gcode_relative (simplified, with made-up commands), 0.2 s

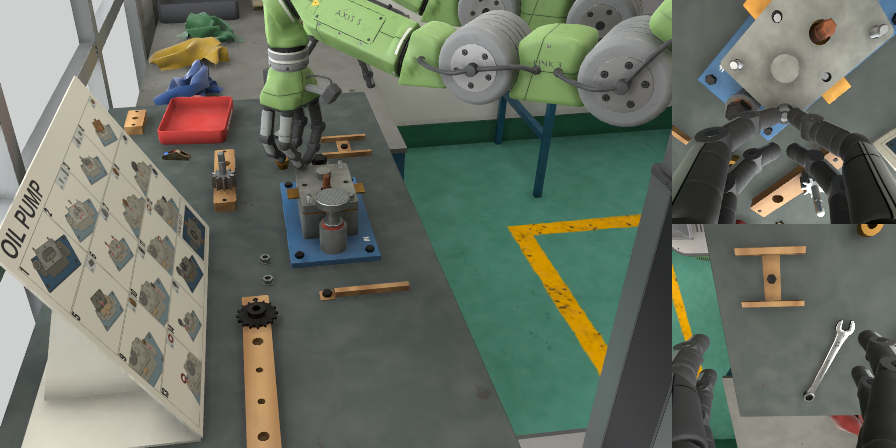R 445 -432 111, 0 0 -100, 100 1 0, 126, tips 18 -74 147, 18 74 146, -18 74 147, -18 -75 147. L 534 -175 90, 0 0 -100, 70 72 -1, 5, tips 19 10 147, 18 -11 147, -18 -10 147, -18 10 147. Base. Camera 584 834 606, -10 -84 -54, -99 12 -2

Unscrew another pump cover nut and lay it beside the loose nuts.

T2 G91 G1 X-3.3 Y-2.8 Z-0.7 A-0.1 B-0.2 C-13.1 S2.1
T2 M100 (thumb) -0.3 2.1 0.0
T2 M100 (index) 0.0 2.0 0.1
T2 M100 (middle) 0.0 1.6 0.1
T2 M100 (ring) 0.0 -1.4 0.1
